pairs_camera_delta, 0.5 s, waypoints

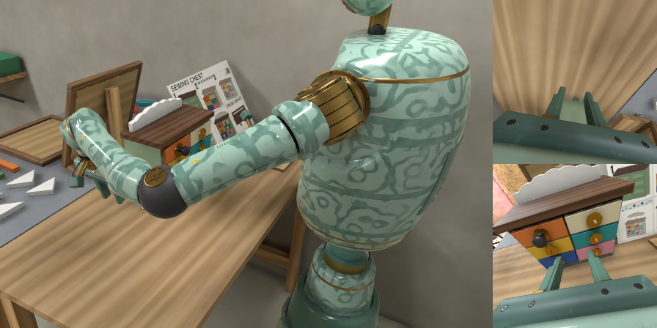R -92 -34 1170, -82 13 56, 48 -38 79, 45. L -331 79 989, 7 73 68, -89 -26 37, 35. Base. Camera 716, 5 -87 -49

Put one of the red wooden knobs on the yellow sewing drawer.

R: position x=+114 y=-28 z=+141 rotation rx=-18.7 ry=+16.6 rz=-22.3 | L: position x=+0 y=+0 z=+0 | base forward=+0 left=+0 turn_left=+0.0
